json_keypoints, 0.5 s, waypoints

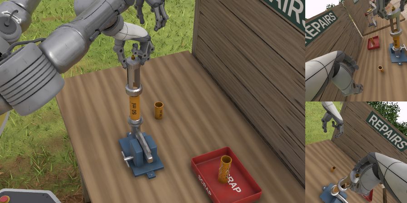R 531 82 354, 0 0 -100, 84 54 0, 33, tips 14 26 134, 26 75 135, 7 75 135, -11 46 60. L 560 370 311, 0 0 -100, -87 50 0, 48, tips 13 -19 134, 25 -83 136, 7 -83 135, -11 -43 71. Base. Camera 639 -883 1036, -4 76 -65, 100 6 0
{"right": {"points": [530.6, 82.8, 474.3, 508.3, 68.0, 354.3, 553.1, 96.9, 354.3], "thumb": [14.5, 25.7, 133.9], "index": [26.0, 75.4, 135.2], "middle": [7.0, 74.9, 135.0], "ring": [-11.0, 46.4, 59.8]}, "left": {"points": [560.2, 370.8, 430.8, 530.4, 387.2, 310.8, 589.2, 353.6, 310.7], "thumb": [13.4, -18.9, 133.6], "index": [25.4, -82.9, 135.7], "middle": [7.0, -82.7, 135.2], "ring": [-10.6, -43.3, 71.0]}, "base": [0.0, 0.0, 0.000]}

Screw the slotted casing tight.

{"right": {"points": [530.8, 81.6, 412.8, 515.0, 71.0, 292.8, 547.0, 91.6, 292.8], "thumb": [15.5, 56.6, 123.9], "index": [23.2, 58.4, 130.2], "middle": [6.5, 60.3, 129.4]}, "left": {"points": [560.3, 370.7, 430.8, 530.4, 387.1, 310.9, 589.3, 353.5, 310.7], "thumb": [13.3, -18.9, 133.5], "index": [25.8, -82.2, 135.7], "ring": [-10.7, -43.5, 70.6]}, "base": [0.0, -0.1, 0.000]}
